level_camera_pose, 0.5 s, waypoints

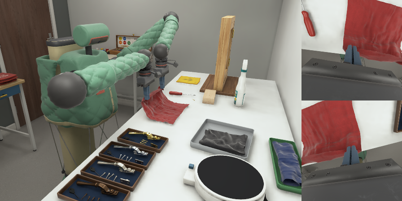R -18 445 1107, 7 100 -3, -45 1 -89, 2. L 71 445 1284, 6 100 -3, -45 0 -89, 2. Base. Camera 558, 0 39 92, 100 0 0
R495611527507600497455501411002 L518611571506600497455500411002 B500500500

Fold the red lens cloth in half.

R490616529503600499455501411002 L513616574503600498455500411006
